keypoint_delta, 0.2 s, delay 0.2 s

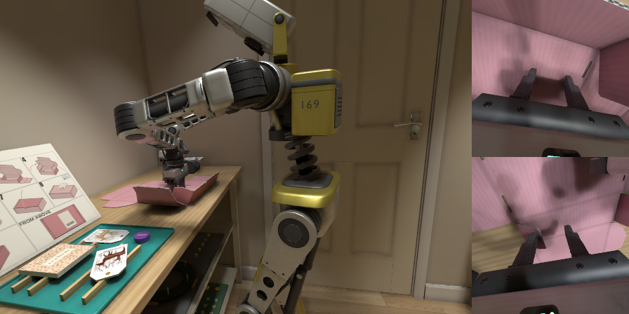R -317 280 997, -16 98 -7, -26 -11 -96, 50. L -245 326 871, 1 100 0, -22 0 -97, 50. Base. Camera 1141, -1 20 98, 100 6 0

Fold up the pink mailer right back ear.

R499528501500500497500498497 L497512497499500495501500503 B500500500
